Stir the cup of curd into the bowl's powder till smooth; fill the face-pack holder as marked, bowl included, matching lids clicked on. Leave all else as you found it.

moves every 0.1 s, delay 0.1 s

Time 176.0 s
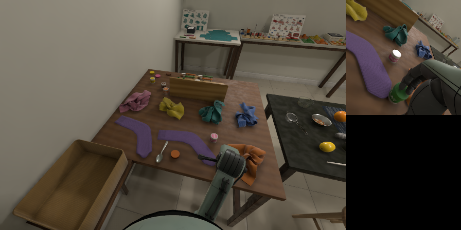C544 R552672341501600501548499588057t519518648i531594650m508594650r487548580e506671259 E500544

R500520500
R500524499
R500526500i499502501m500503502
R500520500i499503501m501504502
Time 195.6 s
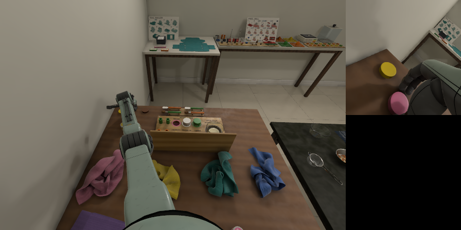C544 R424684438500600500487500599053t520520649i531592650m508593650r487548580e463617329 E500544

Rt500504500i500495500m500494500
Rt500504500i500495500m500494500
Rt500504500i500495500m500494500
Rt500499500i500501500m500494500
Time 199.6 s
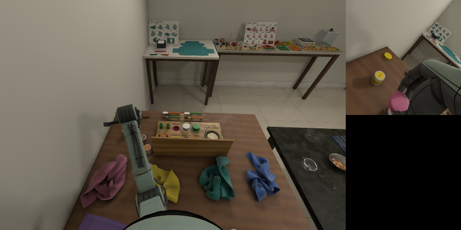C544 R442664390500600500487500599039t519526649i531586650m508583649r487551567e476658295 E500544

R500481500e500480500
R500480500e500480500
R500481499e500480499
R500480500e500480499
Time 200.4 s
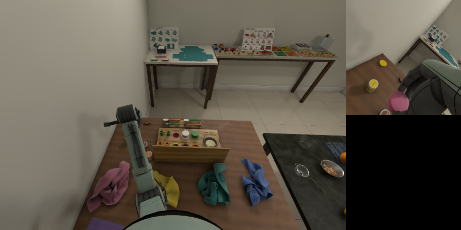C544 R442664390500600500487500599039t519526649i530586650m508583649r487552567e476658295 E500544

R500489500e501486497
hold
hold
hold
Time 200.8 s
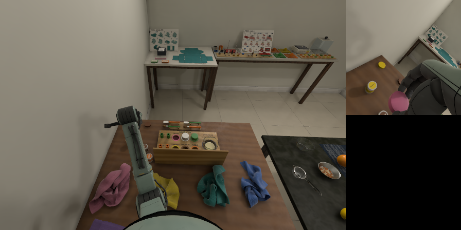C544 R442666390500600500487500599039t519526649i530586650m508583649r487552567e476658294 E500544

hold
hold
B499500499
B491500498
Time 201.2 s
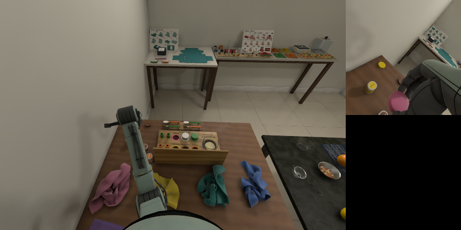C544 R442666390500600500487500599039t519526649i530586650m508583649r487552567e476658294 E500544

B478500495
B466500493
B462500493
B468500494
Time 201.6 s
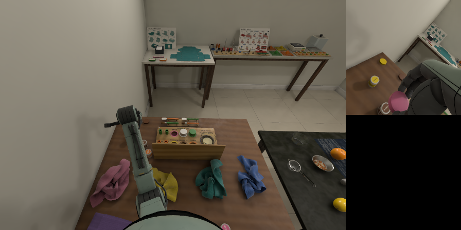C544 R442666389500600500487500599039t519526649i530586650m508583649r487552567e476657296 E500544

B481500496
hold
Rt502527493m500489497
hold
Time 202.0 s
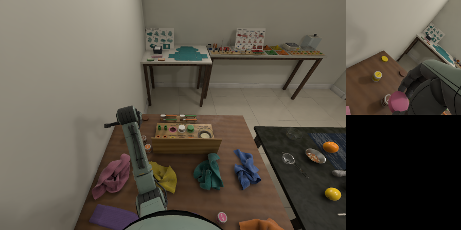C544 R442666390500600500487500599039t519526649i530586650m508583649r487552567e476658294 E500544

hold
hold
hold
hold
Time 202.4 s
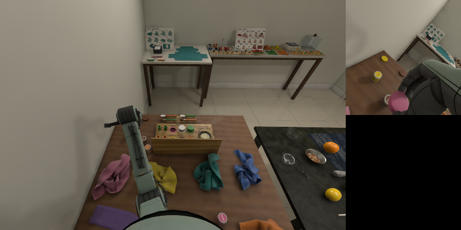C544 R442666390500600500487500599040t519526648i530586650m508583650r487552567e476658295 E500544

hold
hold
hold
R508502493
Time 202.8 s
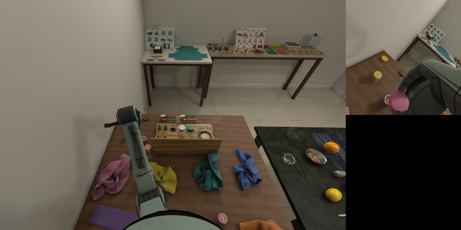C544 R442666390500600500487500599040t519526649i530586650m508583650r487552567e476658294 E500544

R518505486
R528507479
R536509472
R540510467
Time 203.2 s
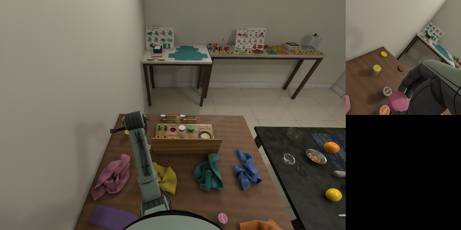C544 R452668382500600500487500599040t519526648i530586650m508583650r487552567e480661288 E500544

R541511467
R542512467
R542512467
R542511467499499500500
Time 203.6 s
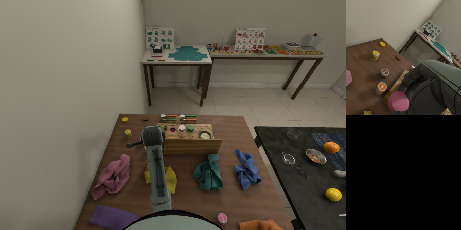C544 R470673367499600501487499599039t519526648i530586650m508583650r487552567e490668273 E500544

R542511467
R542511467
R541511467
R541512467
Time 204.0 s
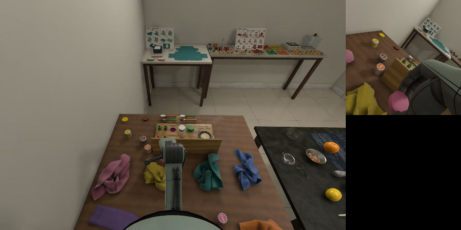C544 R489678352499600501486499599039t519526648i530586650m508583650r487552567e495672256 E500544

R541512468
R540511469
R539510470
R538510471499499499500
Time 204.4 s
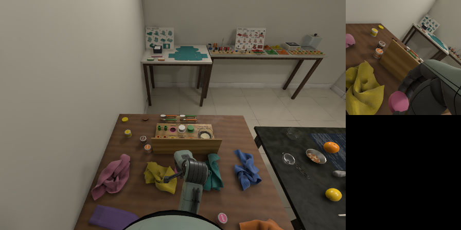C544 R506683338499600501486499599039t519526648i530586650m508583650r487552567e495673241 E500544

R537510471
R536510472
R536510472
R536510472
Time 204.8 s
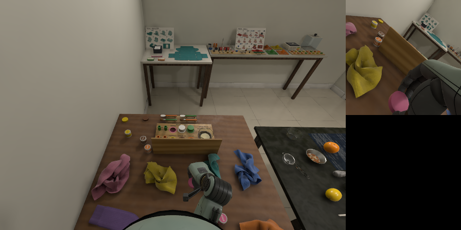C544 R523687325499600501485499599039t519526648i530586650m508583650r487552567e490672235 E500544

R536510472
R536510472
R537511472
R539511471
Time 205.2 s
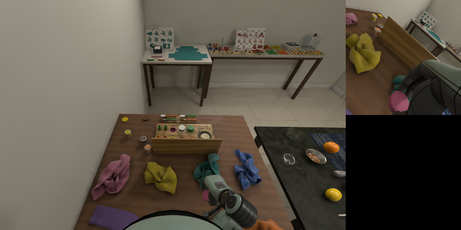C544 R539691312499600501485499599039t519526648i530586650m508583650r487552567e486672237 E500544

R539510470499499499500
R538510471
R532508476
R523506483
